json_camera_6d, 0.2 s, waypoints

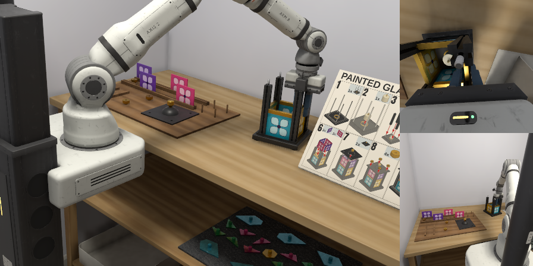R 312 -67 1529, -6 92 39, 87 23 -43, 20. Base. Camera 626, 6 -92 -39
{"arm": {"position": [0.312, -0.067, 1.529], "rotation": [0.486, -0.313, 0.816, 0.872, 0.235, -0.429], "gripper": 0.020}, "base": [0.000, 0.000, 0.000]}

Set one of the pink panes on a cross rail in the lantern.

{"arm": {"position": [0.314, -0.109, 1.511], "rotation": [0.486, -0.314, 0.816, 0.872, 0.234, -0.430], "gripper": 0.020}, "base": [0.000, 0.000, 0.000]}
